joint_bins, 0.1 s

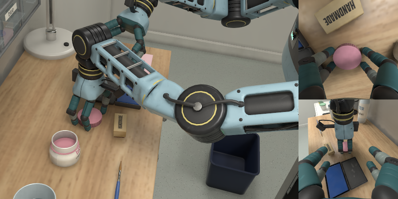R joints 29 35 -27 103 -100 64 -128, 535 -76 135, 32 78 -53, 93 -37 0, 85, tips 19 -51 131, 19 51 131, -19 50 131, -19 -51 131. L joints 61 3 -57 53 -131 94 110, 569 45 18, 0 0 -100, 34 94 0, 56, tips 19 36 131, 19 -36 131, -19 -36 131, -19 36 131. Torso joints 816. Camera 422 755 691, 0 -77 -64, -99 -11 13

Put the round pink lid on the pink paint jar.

128 128 128 128 128 128 128 196 128 128 128 128 128 128 128 128 128 128 128 128 128 128 128 128 128 128 128 109 128 125 128 128 130 128 128 130 128 128 126 128 128
